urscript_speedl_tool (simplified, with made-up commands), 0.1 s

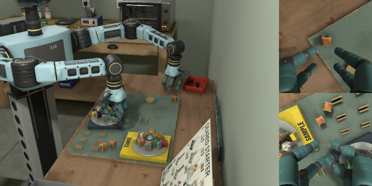R -100 612 977, 0 100 0, -85 0 52, 18, tips 19 -17 130, 19 17 130, -19 5 130, -19 -4 131. L 161 658 1316, -4 100 3, -67 0 -74, 32, tips 18 24 131, 19 -24 131, -19 -25 131, -19 25 131. Base. Camera 733, 0 46 89, 100 1 0

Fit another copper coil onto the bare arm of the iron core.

right: speedl(in_tool([0.000, 0.000, 0.000, 0.00, 0.00, 0.00]), a=5)
right: rq_move(247)
right: set_thumb([0.000, 0.000, 0.000])
right: set_index([0.000, 0.000, 0.000])
right: set_middle([0.000, 0.000, 0.000])
right: set_ring([0.000, 0.000, 0.000])
left: speedl(in_tool([0.010, 0.006, 0.050, 0.00, 0.00, 0.00]), a=5)
left: rq_move(182)
left: set_thumb([0.000, 0.000, 0.000])
left: set_index([0.000, 0.000, 0.000])
left: set_middle([0.000, 0.000, 0.000])
left: set_ring([0.000, 0.000, 0.000])
set_base([0.000, 0.000, 0.00])
